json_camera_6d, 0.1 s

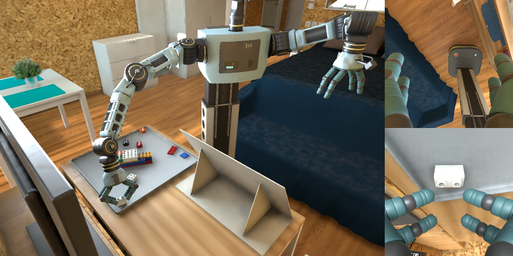R -261 279 905, 22 96 17, 86 -27 42, 30, tips 19 -23 109, 19 23 109, -19 23 109, -19 -23 109. L 519 -132 853, 2 85 52, -97 14 -19, 112, tips 19 66 131, 19 -66 131, -19 -66 131, -19 66 131. Base. Camera 733, -2 -85 -52
{"right": {"position": [-0.261, 0.279, 0.905], "rotation": [-0.454, -0.054, 0.889, 0.863, -0.274, 0.424], "gripper": 0.030, "thumb": [0.019, -0.023, 0.109], "index": [0.019, 0.023, 0.109], "middle": [-0.019, 0.023, 0.109], "ring": [-0.019, -0.023, 0.109]}, "left": {"position": [0.519, -0.132, 0.853], "rotation": [0.235, 0.504, -0.831, -0.972, 0.138, -0.191], "gripper": 0.112, "thumb": [0.019, 0.066, 0.131], "index": [0.019, -0.066, 0.131], "middle": [-0.019, -0.066, 0.131], "ring": [-0.019, 0.066, 0.131]}, "base": [0.000, 0.000, 0.000]}

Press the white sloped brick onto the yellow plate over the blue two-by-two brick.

{"right": {"position": [-0.261, 0.285, 0.909], "rotation": [-0.454, -0.054, 0.889, 0.864, -0.270, 0.425], "gripper": 0.030, "thumb": [0.019, -0.023, 0.108], "index": [0.019, 0.023, 0.109], "middle": [-0.019, 0.023, 0.109], "ring": [-0.019, -0.023, 0.109]}, "left": {"position": [0.519, -0.133, 0.854], "rotation": [0.235, 0.503, -0.832, -0.972, 0.137, -0.191], "gripper": 0.112, "thumb": [0.019, 0.066, 0.131], "index": [0.019, -0.066, 0.131], "middle": [-0.019, -0.066, 0.131], "ring": [-0.019, 0.066, 0.131]}, "base": [0.000, 0.000, 0.000]}
